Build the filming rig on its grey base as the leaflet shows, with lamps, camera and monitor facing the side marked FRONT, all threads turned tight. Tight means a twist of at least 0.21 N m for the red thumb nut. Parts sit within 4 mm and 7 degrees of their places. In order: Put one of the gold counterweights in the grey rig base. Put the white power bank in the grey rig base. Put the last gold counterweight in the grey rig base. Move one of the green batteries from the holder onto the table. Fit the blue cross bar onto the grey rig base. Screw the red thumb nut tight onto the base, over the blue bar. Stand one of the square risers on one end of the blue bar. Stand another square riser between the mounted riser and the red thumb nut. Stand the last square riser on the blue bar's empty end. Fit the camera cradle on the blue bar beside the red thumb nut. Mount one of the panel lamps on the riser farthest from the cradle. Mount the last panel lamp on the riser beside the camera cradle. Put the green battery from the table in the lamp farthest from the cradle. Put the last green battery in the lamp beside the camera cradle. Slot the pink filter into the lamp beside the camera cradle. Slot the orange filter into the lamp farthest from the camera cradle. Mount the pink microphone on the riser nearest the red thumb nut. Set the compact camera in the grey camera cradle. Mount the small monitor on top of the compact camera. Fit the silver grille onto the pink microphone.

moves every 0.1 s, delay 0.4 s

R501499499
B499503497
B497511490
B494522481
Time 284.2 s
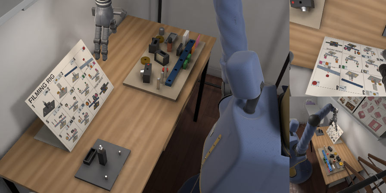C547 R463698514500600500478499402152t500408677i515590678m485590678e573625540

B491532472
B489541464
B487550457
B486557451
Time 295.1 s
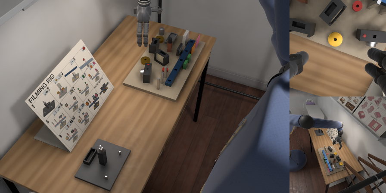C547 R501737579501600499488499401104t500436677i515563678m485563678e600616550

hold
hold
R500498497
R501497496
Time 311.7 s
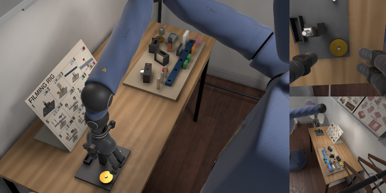C547 R465746409499600500583500445071t500453676i515546678m485546678e512620496

R522500548500510499500e537500536
R522501547501511499500
R522501546501511500500
R522501547501511500500
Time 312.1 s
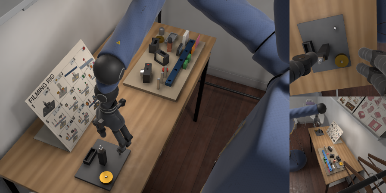C547 R473741427500600499577500436071t500453676i515546678m485546678e528616512

R522501548500511499500e544503532
R522501548500511499500e545503529
R522501547501511500500e545505527
R522501547501511500500e546505525
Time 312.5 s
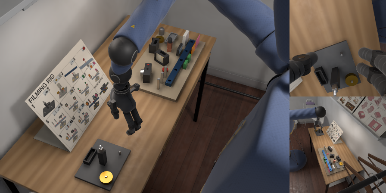C547 R483742449500600499565500424071t500453676i515546678m485546678e546616528

R522501547501511500500e546504522
R522501547501511500500
R522501547501511499500
R522502547500511499500
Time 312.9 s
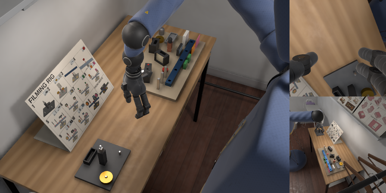C547 R493743471500600499551499414071t500453676i515546678m485546678e566617540

R521501547500511500500e546507514
R522501547501510500500e544505511
R522501547501510500500e543505509
R521501547501511500500
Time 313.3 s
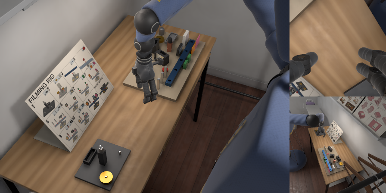C547 R502744492500600499536499407071t500453676i515546678m485546678e587621548

R521500547501511500500
R522501547501511499500
R522501547501511499500e535508504
R521501548501511500500e533507502
